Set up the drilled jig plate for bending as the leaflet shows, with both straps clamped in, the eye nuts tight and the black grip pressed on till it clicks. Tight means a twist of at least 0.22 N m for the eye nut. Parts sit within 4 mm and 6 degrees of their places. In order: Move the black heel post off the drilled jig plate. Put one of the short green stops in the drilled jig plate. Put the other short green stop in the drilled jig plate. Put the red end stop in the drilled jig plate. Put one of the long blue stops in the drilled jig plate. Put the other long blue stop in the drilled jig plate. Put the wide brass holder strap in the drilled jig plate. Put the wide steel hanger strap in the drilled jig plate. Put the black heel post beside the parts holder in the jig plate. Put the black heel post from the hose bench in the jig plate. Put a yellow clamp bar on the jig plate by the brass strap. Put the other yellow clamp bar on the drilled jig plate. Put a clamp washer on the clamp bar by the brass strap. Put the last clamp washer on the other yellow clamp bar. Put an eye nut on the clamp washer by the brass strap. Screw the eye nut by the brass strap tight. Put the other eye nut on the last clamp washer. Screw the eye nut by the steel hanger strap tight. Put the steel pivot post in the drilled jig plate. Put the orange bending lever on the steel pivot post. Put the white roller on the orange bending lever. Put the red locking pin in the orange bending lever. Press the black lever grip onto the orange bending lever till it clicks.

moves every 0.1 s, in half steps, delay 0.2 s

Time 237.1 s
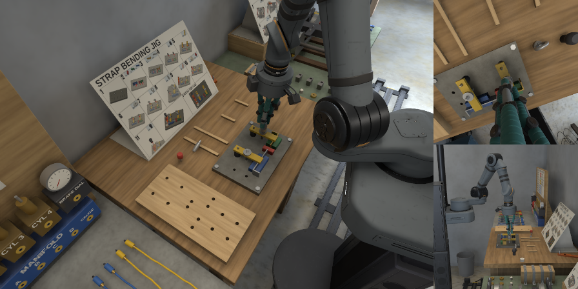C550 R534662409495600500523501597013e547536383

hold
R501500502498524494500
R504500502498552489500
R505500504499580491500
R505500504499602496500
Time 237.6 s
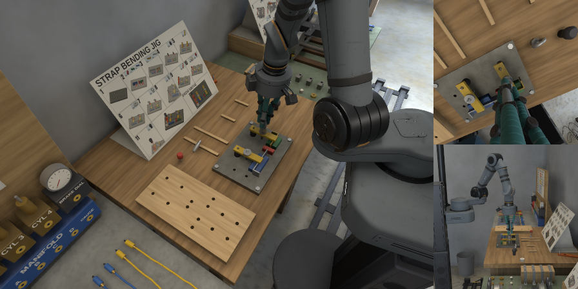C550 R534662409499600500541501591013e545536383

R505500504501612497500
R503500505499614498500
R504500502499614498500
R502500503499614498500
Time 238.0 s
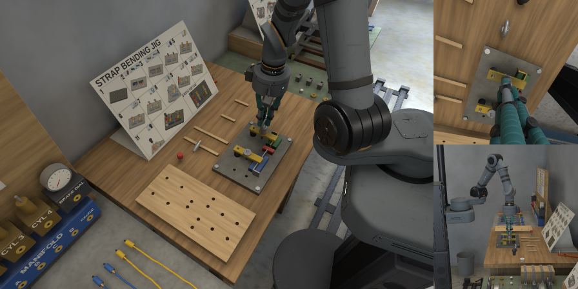C550 R534662410499600500598501521013e545537382

R502500503499614498500
R502500503499610498500
R502500503499590498500
R501500504499564498514
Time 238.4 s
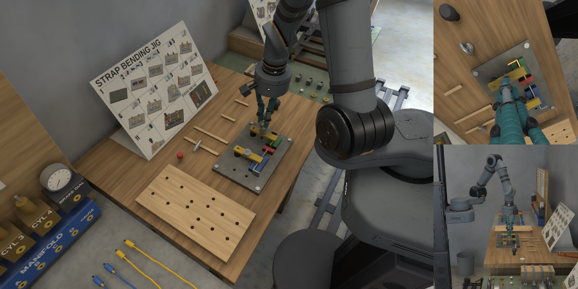C550 R535662410499600500581501442013e546538381

R501500504499534498511
hold
hold
R499496498
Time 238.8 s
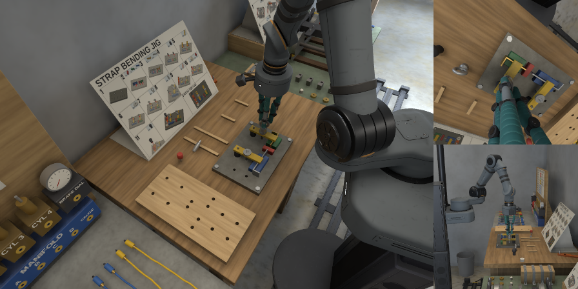C550 R535662411500600500566500425025e546538381

R499480498500500500500
R501466502500500500476
R510468515
R515480526
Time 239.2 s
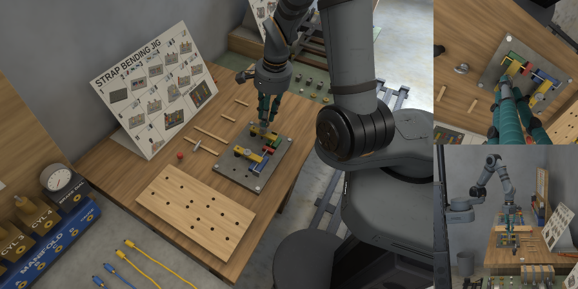C550 R535658410500600500566500425021e547536378

R513488530
hold
hold
hold
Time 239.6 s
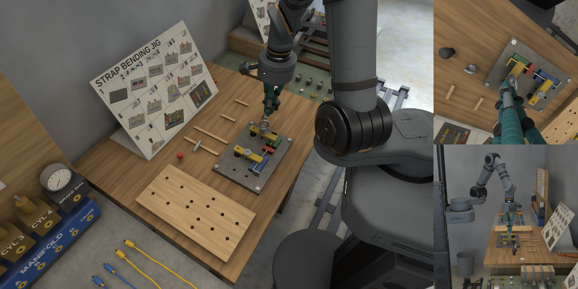C550 R538655415500600499567500425002e549535379

hold
hold
R502516503
R502532503
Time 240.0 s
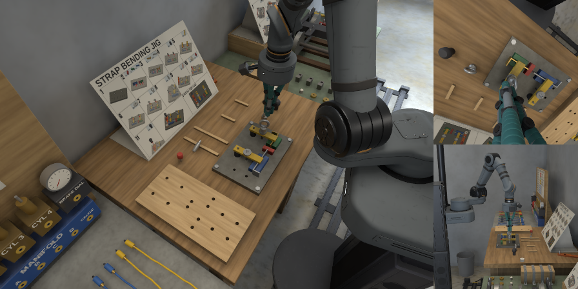C550 R538655414500600500567500425002e548535379

R502534503
R503526501
R507514495
R509504492501496502500
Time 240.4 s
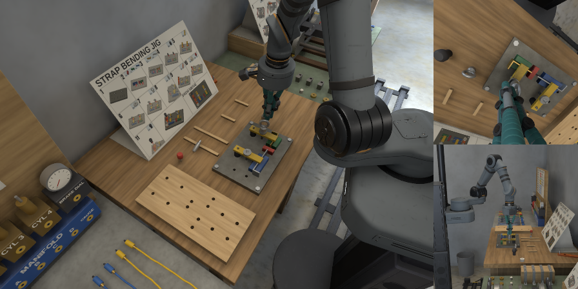C550 R538662415500600499567499425002e547539384

R513498484500494500500
R514500478500494500500
R509500467500492500500
R498500458499490498500
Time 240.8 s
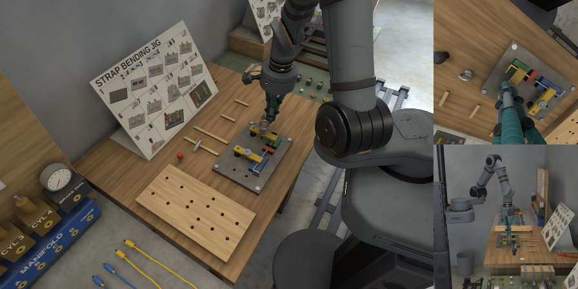C550 R541662412499600500569500428002e549538382

R482500459499488498500
R465500471500488500500
R456500486499488498500
R453502503500488500500
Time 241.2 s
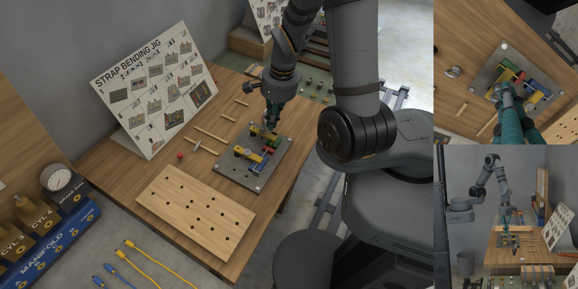C550 R538662404500600500575500434002e547537377

R459502521501490502500
R472500537499490503500
R489500544498490501500
R504500551501488502500e505512525
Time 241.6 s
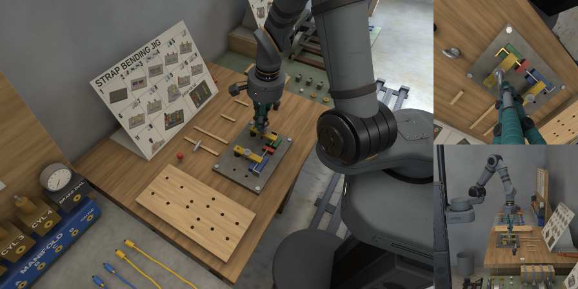C550 R529662408500600499581499441002e542539379

R523500545501488502500
R537500528500490500500
R543500509500490500500
R544500494500490500500
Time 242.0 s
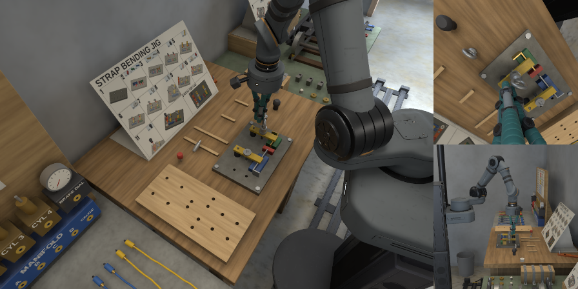C550 R534662416500600500586500448002e545540384

R539500475500490500500
R528500463499488498500
R511500456499488498500
R492500457499488498500
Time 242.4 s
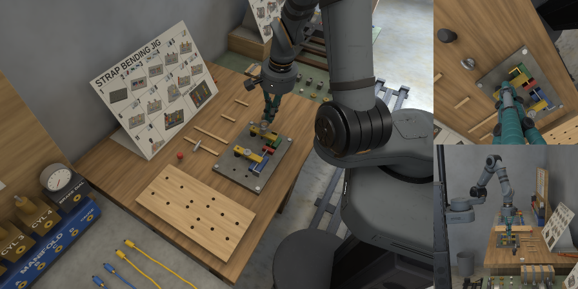C550 R541662411499600500589500455002e549538382

R477502463499490498500
R463502472500490500500
R454500490500488500500
R451500507500488500500
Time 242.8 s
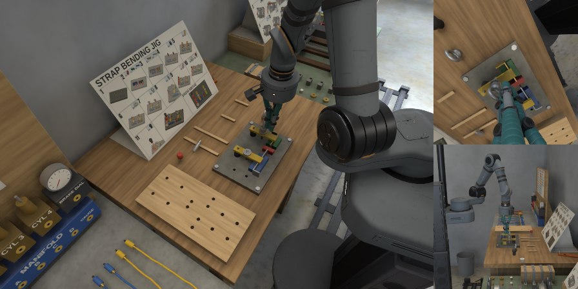C550 R536663403500600500593500463002e546537377

R462502526500490500500
R476502539499490503500
R492500549501488504500
R510500549501488502500
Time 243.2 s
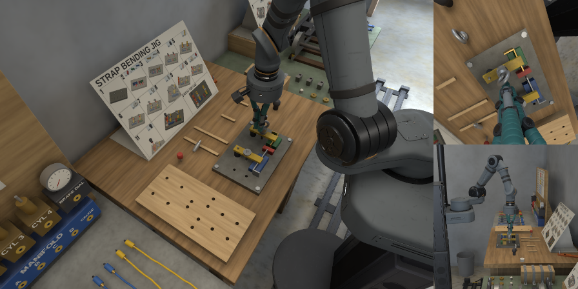C550 R529663407501600499595499470002e542539379

R526500541500490500500
R537500525500490500500
R545500505500490500500
R545500488500488500500
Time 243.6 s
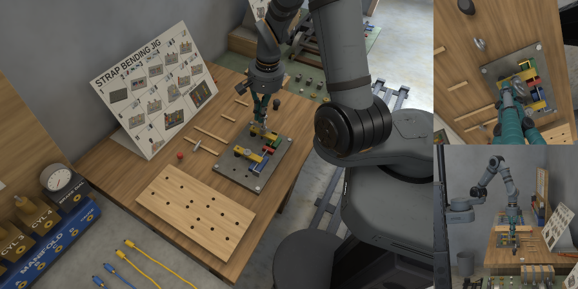C550 R533663416500600499598500479002e545540385

R537500472502488499500
R523500462502490499500
R504500456499490498500
R488500455497490499500
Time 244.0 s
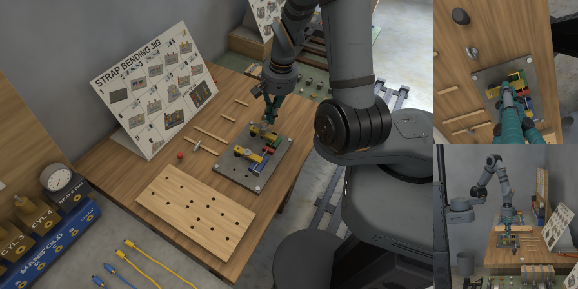C550 R541663411499600501599501487002e549537383

R472500463499488498500
R460500477500488500500
R455502495500488500500
R456502513500488500500
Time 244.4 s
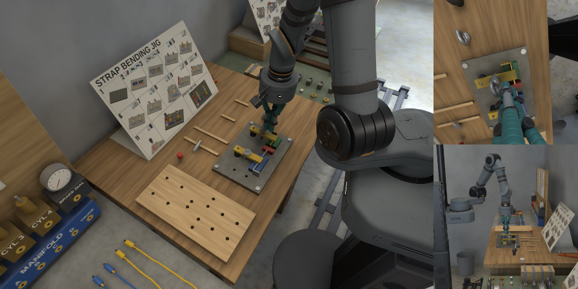C550 R535663403500600500600500497002e546537378

R466500528498490501500
R476500546502490503500
R496500551501488502500
R515502546499488503500
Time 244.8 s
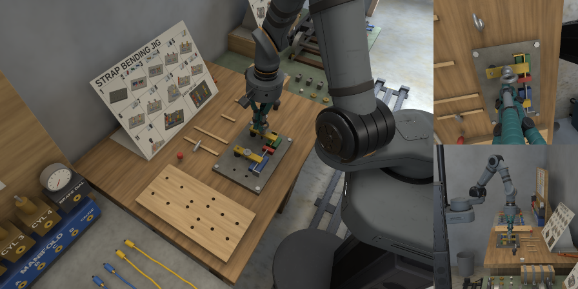C550 R529663409501600499600499505002e541539380

R528500534499490503500
R541500520500490500500
R546500503500490500500
R544500487502490499500
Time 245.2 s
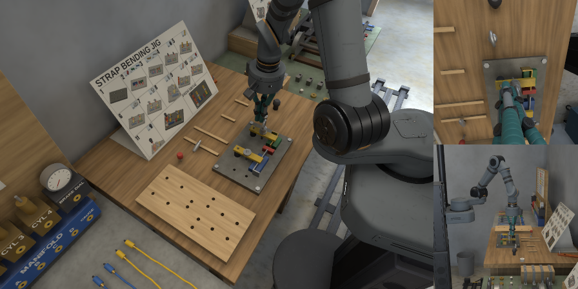C550 R535663416499600500599501514002e545539387

R532500468502488499500
R516500457499488498500
R500500454499490498500
R484500455499490498500
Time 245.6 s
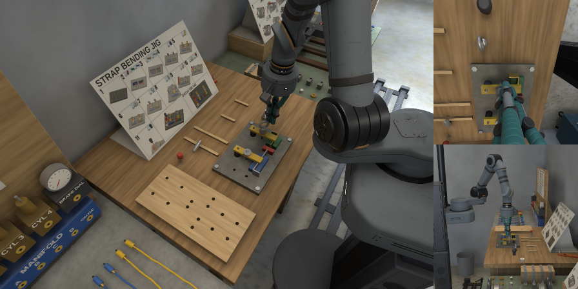C550 R541663409500600500598500522002e549537384

R469500466499488498500
R458502478497488499500
R461502496498490501500
R470500509499492503500
